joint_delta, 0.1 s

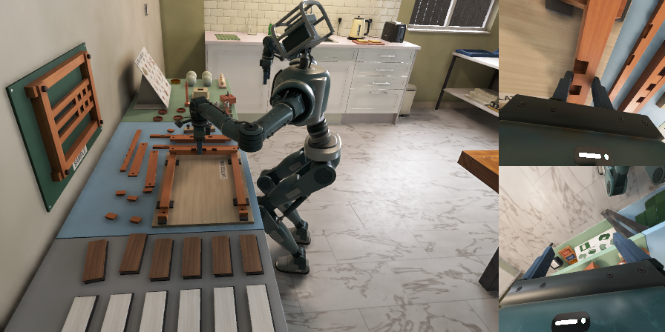R joints 108 100 -76 133 -69 115 -142, 242 -388 187, 0 0 -100, 0 100 0, 110. L joints 69 71 -67 112 87 -89 -121, 420 319 54, 7 -10 -99, 32 -94 12, 37. Torso joints 253. Base. Camera -7 1519 712, 14 -85 -50, -98 -19 5

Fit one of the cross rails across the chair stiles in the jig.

R500501500500500500500500 L502481492487490479506487 B500500500
